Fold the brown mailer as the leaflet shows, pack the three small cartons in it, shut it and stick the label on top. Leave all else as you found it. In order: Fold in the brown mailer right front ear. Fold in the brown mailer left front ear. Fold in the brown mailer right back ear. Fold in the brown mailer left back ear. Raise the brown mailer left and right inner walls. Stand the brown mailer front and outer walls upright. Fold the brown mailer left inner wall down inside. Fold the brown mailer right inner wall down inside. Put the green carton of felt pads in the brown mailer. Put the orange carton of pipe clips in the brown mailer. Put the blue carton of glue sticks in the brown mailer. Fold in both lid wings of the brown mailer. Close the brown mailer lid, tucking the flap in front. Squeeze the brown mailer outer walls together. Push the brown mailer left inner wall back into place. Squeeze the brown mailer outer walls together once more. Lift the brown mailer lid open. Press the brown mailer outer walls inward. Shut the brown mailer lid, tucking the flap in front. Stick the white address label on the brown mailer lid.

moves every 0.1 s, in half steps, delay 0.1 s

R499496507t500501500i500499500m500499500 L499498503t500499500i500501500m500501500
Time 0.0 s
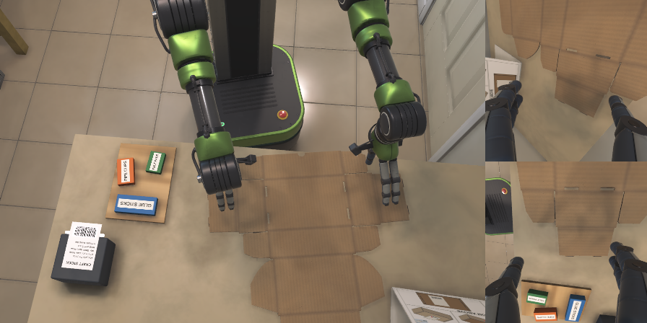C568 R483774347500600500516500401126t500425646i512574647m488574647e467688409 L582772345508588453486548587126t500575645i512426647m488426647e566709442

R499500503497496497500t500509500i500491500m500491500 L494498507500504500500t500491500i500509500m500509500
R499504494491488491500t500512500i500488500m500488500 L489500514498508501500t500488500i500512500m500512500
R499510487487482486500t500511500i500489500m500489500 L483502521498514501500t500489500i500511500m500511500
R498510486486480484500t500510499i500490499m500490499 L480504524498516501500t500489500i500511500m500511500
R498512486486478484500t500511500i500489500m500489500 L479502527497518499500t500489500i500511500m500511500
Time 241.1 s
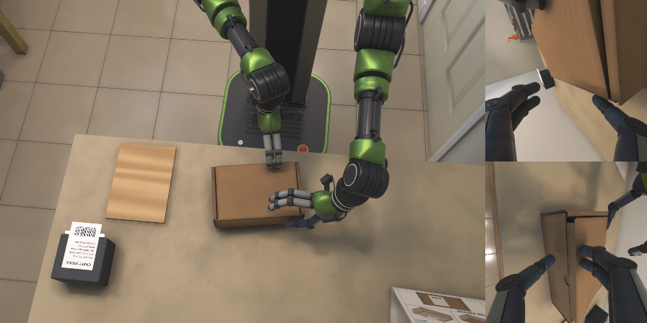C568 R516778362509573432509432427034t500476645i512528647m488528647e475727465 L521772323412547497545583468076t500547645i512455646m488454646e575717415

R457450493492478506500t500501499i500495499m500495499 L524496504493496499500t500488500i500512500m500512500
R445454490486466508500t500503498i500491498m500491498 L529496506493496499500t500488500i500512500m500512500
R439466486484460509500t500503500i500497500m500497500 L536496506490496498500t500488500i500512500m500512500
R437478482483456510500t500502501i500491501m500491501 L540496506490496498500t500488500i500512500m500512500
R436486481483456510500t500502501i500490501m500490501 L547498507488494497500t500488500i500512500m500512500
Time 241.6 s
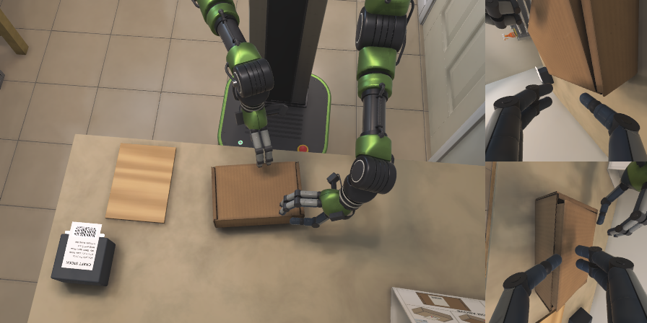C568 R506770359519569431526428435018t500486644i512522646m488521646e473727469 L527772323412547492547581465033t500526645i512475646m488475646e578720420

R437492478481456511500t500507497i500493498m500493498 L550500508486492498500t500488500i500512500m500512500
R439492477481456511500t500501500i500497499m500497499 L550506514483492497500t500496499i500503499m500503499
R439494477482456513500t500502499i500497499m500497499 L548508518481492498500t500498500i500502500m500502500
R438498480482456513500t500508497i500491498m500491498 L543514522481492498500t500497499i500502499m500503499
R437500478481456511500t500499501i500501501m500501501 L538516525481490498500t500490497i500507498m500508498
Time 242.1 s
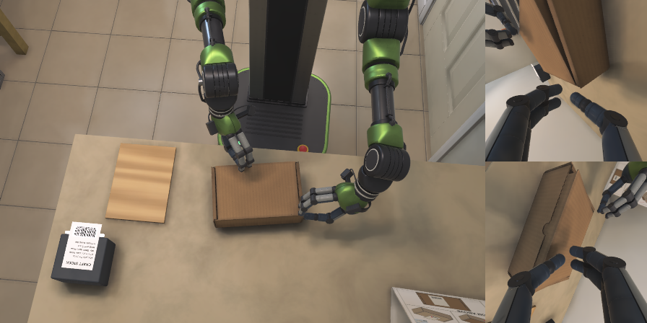C568 R495768355536563431548424455007t500490644i512513646m488513646e472727471 L536773325414548483550576459013t500515645i512485646m488485646e580722428

R439502477481454511500t500505498i500497499m500497499 L532520527479490498500t500499500i500500501m500500501
R438506475481454511500t500494503i500502502m500502502 L527522530479490498500t500496498i500503499m500503499
R438508475483456510500t500495502m500501501 L525526530481492498500t500503502i500500501m500499501
R438510475483456510500 L521528532480492496500t500498499i500502499m500502499
R440510475482456513500 L519530533480490496500t500494498i500505498m500505498
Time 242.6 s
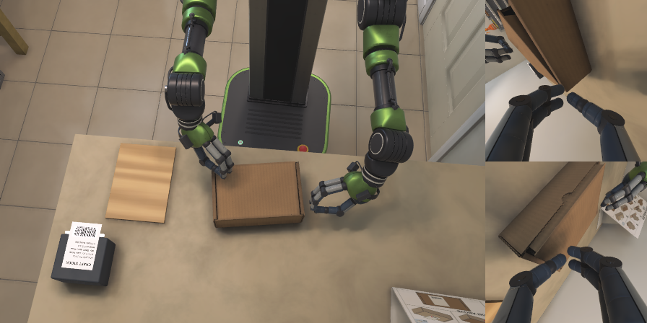C568 R482769350553558438563424484003t500490645i512511646m488511646e472727468 L543777330416546471554569453003t500510644i512489646m488489646e581726440

R440512475482456513500 L515530533481490498500t500502501i500498501m500498501
R443516475481456511500 L510530533481492498500t500500501i500500501m500501500
R446526474483456510500 L505530531484492499500t500505503i500497502m500497502
R454536471483456510500 L500528529486494498500t500503501
R464552468483458512500 L496528526488494499500
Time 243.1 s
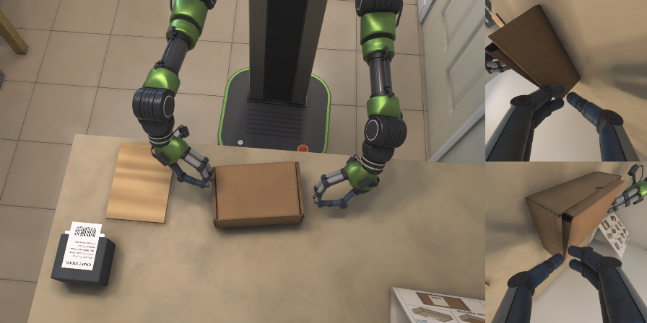C568 R471772344567555451569429515006t500488645i512511647m488511646e468726458 L546783336419543460559561447003t500510645i512489646m488490646e582727451

R477568469483460510500 L495524522490496498500
R488576475486466508500 L494522520493496499500
R497570479488474508500 L495518518493496499500
R507552486492484506500 L489514514
R519530494495492504500 L479506507
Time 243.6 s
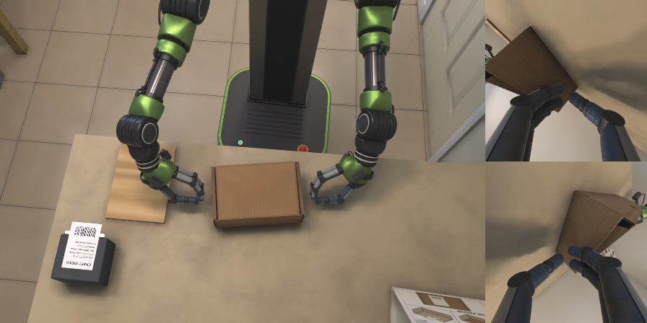C568 R466786338576555465565436541006t500488645i512511647m488511646e463723445 L545789340421542455562557446006t500512645i512489647m488489647e582727457

R529512500 L471500504
R532502503 L470498501
R528498505 L471498500
R524500504 L478500499
R519498502 L483500501
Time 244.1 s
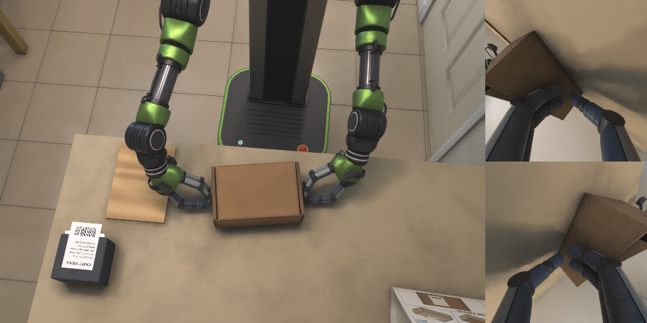C568 R471790337576555466565438545006t500488645i512511647m488511646e464722443 L540790340422541453562556445006t500512645i512489647m488489647e582727457

hold
R510500502i500502500
Lm500496501
Ri500505501m500504502 Li500495502m500495502
Ri500506502m500505502 Li500494502m500494502
Ri500507502m500506502 L496500500m500493502
R507496501m500506502 L496496500i500493503m500493503
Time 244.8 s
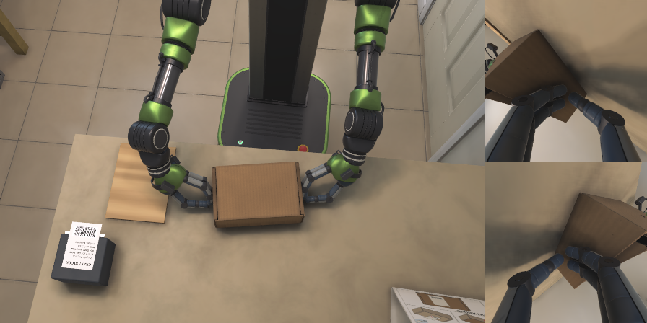C568 R472789338576555466564438545003t500488645i512508645m488508646e464722444 L539789341421541454562556445003t500512645i512492645m488492645e582727457

R510492502503500501500i500508502m500507502 L494490501i500492503m500492503
R511488504507502497500 L495480498505502498500
R511488506515502493500i500509503m500507503 L497468497512502492500i500491503m500491503
R512488508522504490500m500508503 L498454495521504488500i500490504m500490504
R513488509529506487500i500510503 L497448493528504485500i500489504m500489504
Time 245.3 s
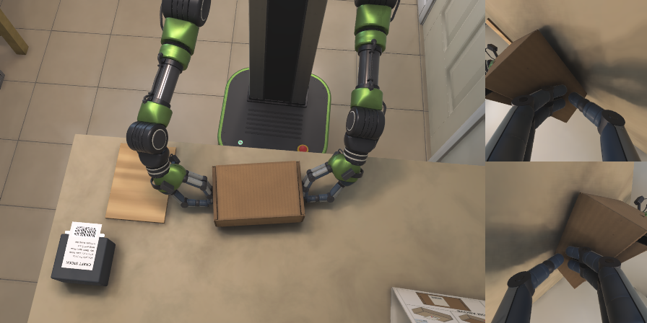C568 R473788338578555468563435542004t500488645i512509646m488509646e464722443 L539787340422545456563557447003t500512645i512492645m488492645e582727457

R515486513532506483500i500510503m500508502 L498440490532506483500i500488504m500488504
R517486514536506482500i500510503m500508502 L497438488536506482500m500487504
R518486516537506481500i500510503m500508502 L496436486537506479500i500487504
R520486515537506481500m500508502 L494438487537508479500m500487504
R521486517537506481500i500510502 L492440488537508479500i500486504m500486504
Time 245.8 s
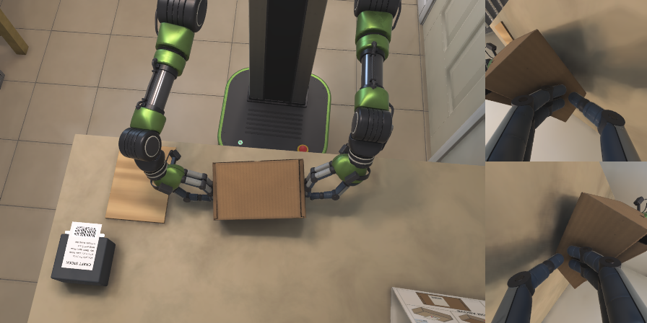C568 R474785341584550478554418520005t500488645i512510647m488510647e461720436 L540774338429565474569560460004t500512645i512491646m488491646e580726446

R522488519537506479500 L492442488537508479500
R523488521538506478500m500508502 L492444486537508479500m500486504
R524490520538506478500 L489448485538508478500i500486504m500486504
R525490522537506479500 L488452483538508476500m500486504
R525492522535506480500 L488456483536508477500i500486505
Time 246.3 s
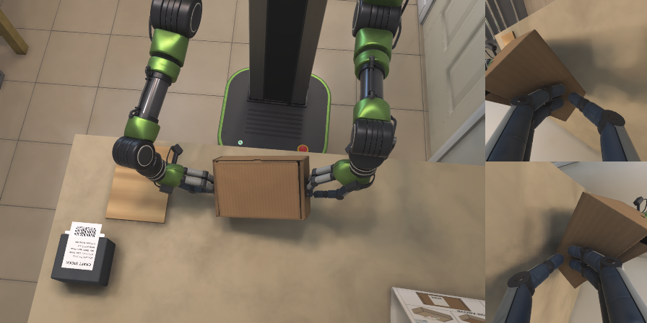C568 R477783344590541486541409497006t500488645i512511646m488511647e459717431 L540764335438578494576558470005t500512645i512490646m488490646e577723431

R525494522533506481500 L487460486532506479500i500485505m500485504
R524492518529506482500 L486468489529506482500
R521494512i500510503 L487478495m500486504
L489490500
R514494502504500498500 L492498506505502498500
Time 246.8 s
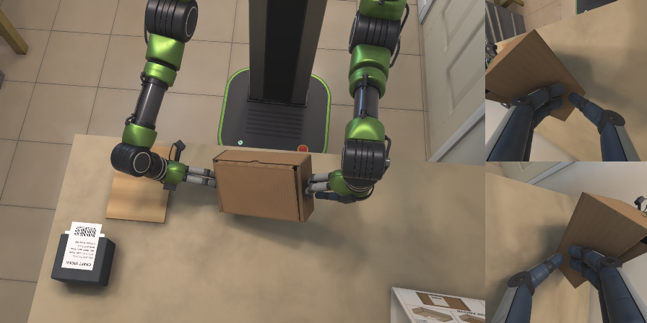C568 R479783348594532489529407477006t500488645i512511647m488511647e457714427 L540757332449585512582552478006t500512645i512489647m488488646e572716413

R512494501 Li500485504
hold
Rm500508501
Lm500487504
R509496496496498506500 L493508508495500504500
R506496493487498510500 L495514513489500509500
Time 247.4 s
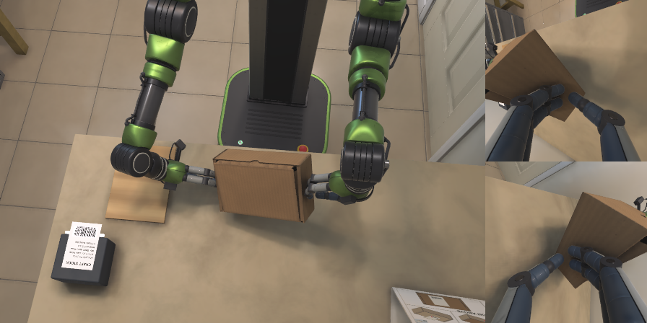C568 R480783348594531489528407476006t500488645i512511647m488511646e457714426 L540757332450585513583552479007t500512645i512489647m488488647e572715412

R505496491479500516500 L499526518479502516500
R504498489471500522500i500509502 L503536521472502520500
R503498488466500526500m500507503 L503544521467502524500m500488504
R503500488464500527500 L503548521463500525500
R503502488462500528500 L500554520462500528500
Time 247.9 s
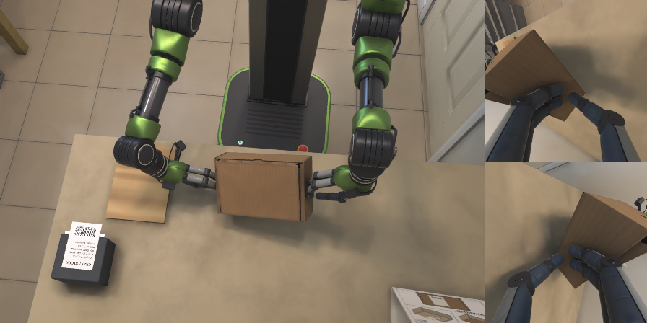C568 R478783346590540483540408492006t500488645i512511647m488511646e459717432 L541763333440580499576557469007t500512645i512489647m488488647e575720423

R503504488462500528500 L499556518462500528500
R504506489462500528500 L496558515461500526500
R505508491462500528500 L496562515461500526500
R506510495461500526500 L495564513461500526500
R509510496463502525500 L494564511464500527500
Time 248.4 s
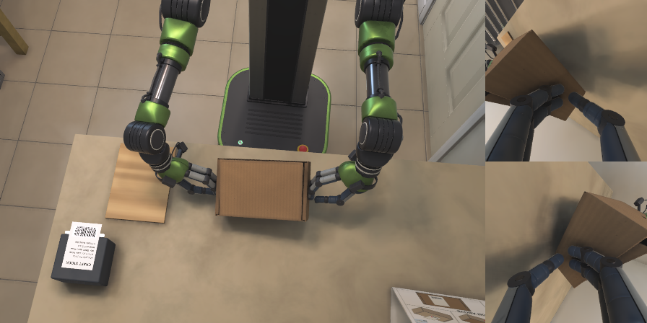C568 R476785344581550471556419516006t500488645i512511647m488511647e464722443 L542774335426564480565560453007t500512645i512488647m488489647e580726440

R509512496465502525500 L493562510465500525500
R510512498469502523500i500509503m500508502 L493560508469498523500i500486504
R512512497472502521500 L494552507472498520500
R513512499479502516500 L494544505478498514500
R511512500485502511500 L493532503484498509500
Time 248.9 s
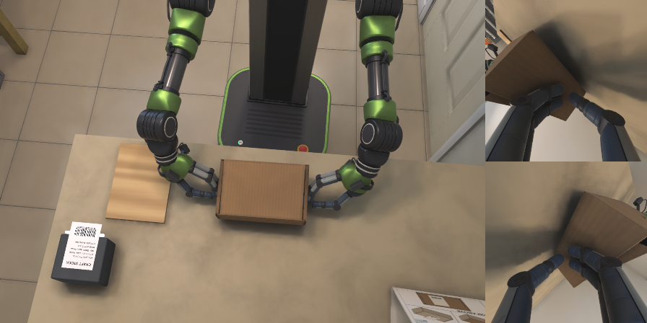C568 R476788343573555459568434533006t500488645i512511647m488511647e467725452 L543786336417545468555557439006t500512645i512489647m488489647e581727448

R511512500 L493522503
R507510501 L495514504
R498506501499502503500 L503508503m500487503
R488498503 L512496501m500488503
R482488504 L519480502503500501500
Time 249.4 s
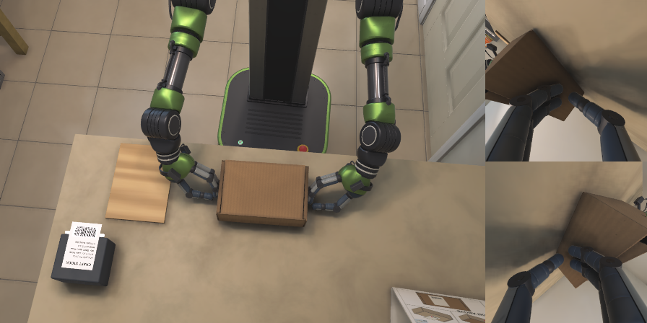C568 R475790343571555456570438536008t500488645i512513647m488513647e468725455 L544790336416541465554556437010t500512645i512485648m488485648e581727448

R473472503 L517456508510496498500i500492501m500494501
R467460504i500504501m500501500 L510438517520490495500i500497500m500499500
R460446505i500496498m500495498 L501430526530486493500i500508498m500508498
R459436506i500493497m500494498 L490430531538482492500i500511497m500510497
R463432506i500493498 L484434532541480493500i500511497m500509497
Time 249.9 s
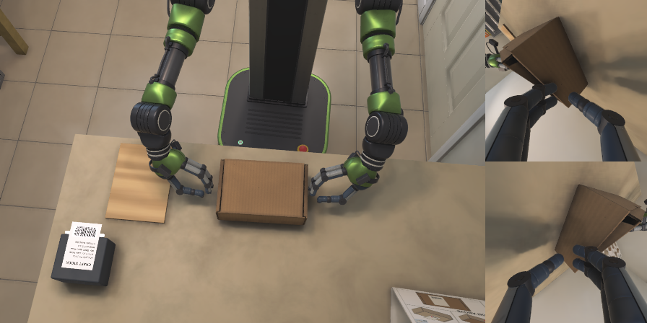C568 R469783343571555456570438535011t500488645i512517648m488515648e467726455 L545780339419547466558562447014t500512645i512480649m488481649e582727452

R469436503m500497499 L480438533542478492500
R477452504m500498500 L472444535542478492500
L465450534544480491500m500501500
R495486502 L451462533544480491500
L440476532544480491500
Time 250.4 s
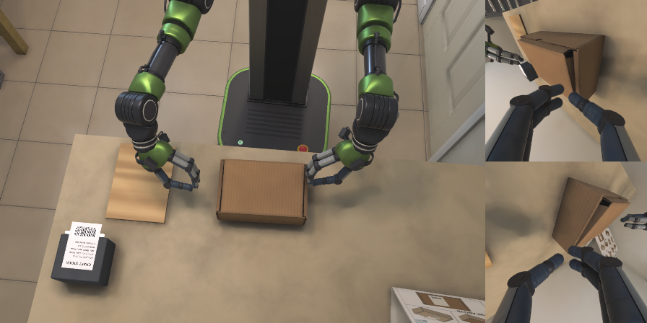C568 R464773344571556456570438535007t500488645i512512647m488511647e466726456 L540769345428562470569569477007t500512645i512488647m488488646e581727453

L428488530544482491500
L421498529542482492500
L422502527541484493500
L429502523536484492500
L447502518526488495500
